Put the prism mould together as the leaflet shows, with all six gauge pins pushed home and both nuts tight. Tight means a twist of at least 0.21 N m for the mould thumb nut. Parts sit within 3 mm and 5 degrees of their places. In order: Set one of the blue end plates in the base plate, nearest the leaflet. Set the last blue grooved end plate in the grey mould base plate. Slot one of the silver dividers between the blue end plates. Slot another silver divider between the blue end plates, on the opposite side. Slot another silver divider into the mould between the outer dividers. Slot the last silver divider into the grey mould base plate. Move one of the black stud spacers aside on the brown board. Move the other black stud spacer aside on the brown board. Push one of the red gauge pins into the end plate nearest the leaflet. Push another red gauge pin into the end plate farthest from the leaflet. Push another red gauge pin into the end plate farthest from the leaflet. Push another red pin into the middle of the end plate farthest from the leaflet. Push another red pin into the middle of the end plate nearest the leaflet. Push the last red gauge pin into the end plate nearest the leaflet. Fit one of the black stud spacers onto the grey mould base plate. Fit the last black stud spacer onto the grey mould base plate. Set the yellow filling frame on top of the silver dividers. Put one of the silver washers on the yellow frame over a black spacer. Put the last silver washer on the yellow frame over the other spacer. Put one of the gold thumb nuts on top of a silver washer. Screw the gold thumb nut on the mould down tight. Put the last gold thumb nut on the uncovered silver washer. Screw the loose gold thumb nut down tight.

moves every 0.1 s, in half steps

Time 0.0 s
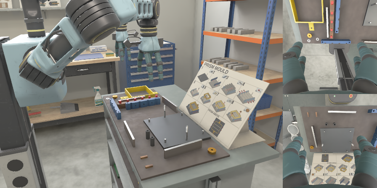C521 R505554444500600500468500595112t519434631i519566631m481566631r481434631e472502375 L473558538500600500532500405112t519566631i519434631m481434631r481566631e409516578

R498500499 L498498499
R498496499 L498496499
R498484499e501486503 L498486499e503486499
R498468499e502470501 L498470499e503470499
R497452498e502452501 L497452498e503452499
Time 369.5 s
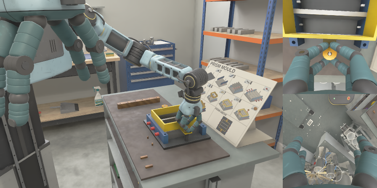C521 R473521312500600500547500589112t519434631i519566631m481566631r481434631e401471286 L542612442495598518597501524001t520507629i519490630m481494629r481506629e493543481

L502502497493658531500t498496498i500513494m500509496r500491496
L502502497493658531500t499497499i500510496m500507498r500493498
L502502497493660531500t499498499i500509496m500506498r500494498
L501502498493660531500t499499500i500508497m500506498r500495499
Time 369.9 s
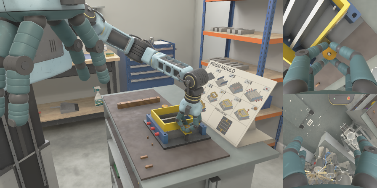C521 R473521312500600500547500589112t519434631i519566631m481566631r481434631e401471286 L542612442494598518579515441001t520507629i519490631m481493630r481507629e495540481

L501502498491660530500i500507497m500504498r500496499
L502502497491658530500t499501501i500506498m500503499r500498500
L504502498491658530500i500504498m500502499r500499500e499486516
L504502498491660530500t499502501i500503499m500501500r500499500
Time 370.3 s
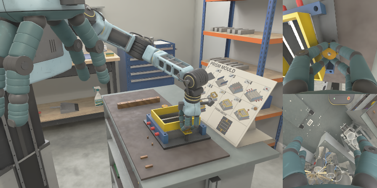C521 R473521312500600500547500589112t519434631i519566631m481566631r481434631e401471286 L542612442494598518503519402001t519507629i519490631m481492630r481508630e496538482

L504502498490660531500r500500499
L502504497490660531500t499502501i500502500m500500499r500500499
L502504497492660532500i500501500
L502504497493660531500m500500499r500499500
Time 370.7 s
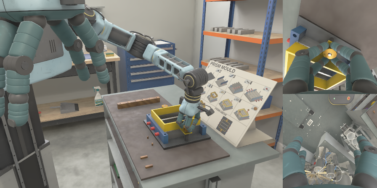C521 R473521312500600500547500589112t519434631i519566631m481566631r481434631e401471286 L542612442495598518424508435002t519508630i519490630m481491631r481510631e497536482

L502504497493658531500r500499500
L502504497491658530500i500501500
L502504497490658531500r500498499
L502504497493634526500
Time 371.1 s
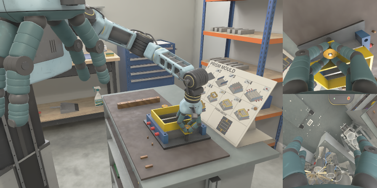C521 R473521311500600500547500589112t519434631i519566631m481566631r481434631e401471286 L542612442495598518402492516002t519509630i519491630m481491630r481511631e498534482

L502504497496588518500r500498499
hold
Lt499500500i500500501r500498499
Lm500499501
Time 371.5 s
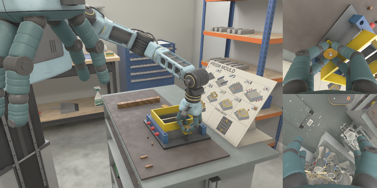C521 R473521311500600500547500589112t519434631i519566631m481566631r481434631e401471286 L543612442494598518416485552003t519510631i519491631m481492630r481511631e498533482

hold
L502504497501498498500r500498499
L501500498501488498500t500501500i500499500m500498501r500499500
L501494498503472495500t500503500i500497500m500496501r500501500
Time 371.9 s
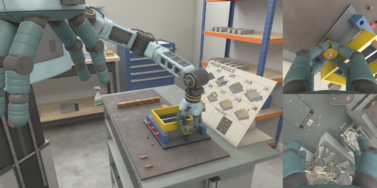C521 R473521311500600500547500589112t519434631i519566631m481566631r481434631e401471286 L543612442494598518415486551003t519510631i519491631m481491630r481511631e498533482

L501488498505432489500t500504500i500495500m500495501r500502500
L502484497507392481500r500503499
L502486497509364475500t499502500i500497500m500497500
L502494497510350473500i500498500
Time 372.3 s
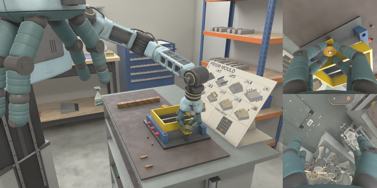C521 R473521311500600500547500589112t519434631i519566631m481566631r481434631e401471286 L542610442494598518400493506012t519514631i519486631m481486631r481514631e498533483

L502498497511346471500i500499500
L500502496511344471500i500501500r500500501
L500502496511344471500t500499500i500501500
L500504496511344471500
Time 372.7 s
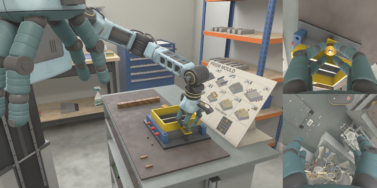C521 R473521311500600500547500589112t519434631i519566631m481566631r481434631e401471286 L543609442494598518430509429013t518514631i519486631m481485631r481514631e497535483

L501504498511344471500
L501502498511344471500m500501500
L501502498511344471500
L502502497511344471500
